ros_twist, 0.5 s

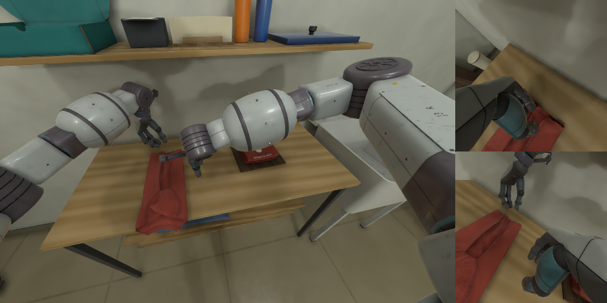R 655 -17 112, 0 1 -100, 100 -6 0, 43, tips 21 26 153, 30 89 154, 6 90 154. L 890 144 105, -17 -44 -88, -34 -81 47, 25, tips 21 -35 154, 30 -80 155, 6 -80 154. Base. Camera 218 -22 592, 71 -20 -68, -27 -96 0

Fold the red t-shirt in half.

right_twist: {linear: {x: 0.012, y: -0.038, z: 0.000}, angular: {x: 0.00, y: 0.00, z: 0.00}}
right_gripper: {position: 0.043}
right_thumb: {thumb_x: 0.000, thumb_y: 0.000, thumb_z: 0.000}
right_index: {index_x: 0.000, index_y: 0.000, index_z: 0.000}
right_middle: {middle_x: 0.000, middle_y: 0.000, middle_z: 0.000}
left_twist: {linear: {x: 0.002, y: 0.002, z: 0.005}, angular: {x: 0.11, y: -0.03, z: -0.06}}
left_gripper: {position: 0.025}
left_thumb: {thumb_x: 0.000, thumb_y: 0.000, thumb_z: 0.000}
left_index: {index_x: 0.000, index_y: 0.000, index_z: 0.000}
left_middle: {middle_x: 0.000, middle_y: 0.000, middle_z: 0.000}
cmd_vel: {linear: {x: 0.000, y: 0.000}, angular: {z: 0.000}}
